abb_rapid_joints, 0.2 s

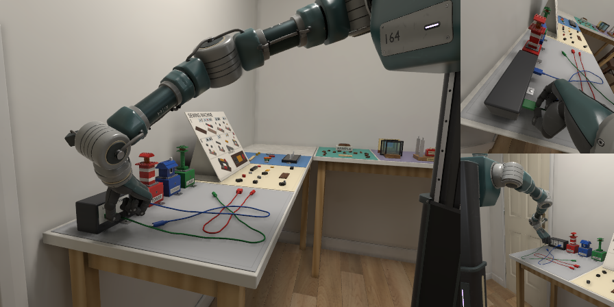R joints 70 19 -111 49 -109 88 -2, 594 -249 27, 27 -16 -95, -67 -74 -6, 0, tips 15 39 107, 19 53 108, 7 45 63, -11 43 56, -22 42 51. Torso joints 827. Base. Camera 524 428 281, -27 -95 -15, -96 27 1
MoveAbsJ [70.1,19.0,-111.3,49.0,-109.1,87.6,-1.6], vmax, fine, tool0;
g_MoveTo 0.0;
Set_thumb [15.4,38.8,106.6];
Set_index [18.8,53.5,108.5];
Set_middle [6.9,44.9,62.7];
Set_ring [-10.6,43.0,56.0];
Set_little [-21.7,42.0,51.1];
Set_torso [827.3];
Set_base [0.0,0.0,0.0];

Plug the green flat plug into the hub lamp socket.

MoveAbsJ [70.8,20.4,-112.0,52.8,-110.5,87.3,-0.7], vmax, fine, tool0;
Set_thumb [17.9,41.8,102.6];
Set_index [19.8,50.4,103.5];
Set_middle [6.4,43.9,66.7];
Set_ring [-10.1,42.0,60.0];
Set_little [-21.3,41.0,53.1];
Set_base [0.6,-0.3,-0.1];
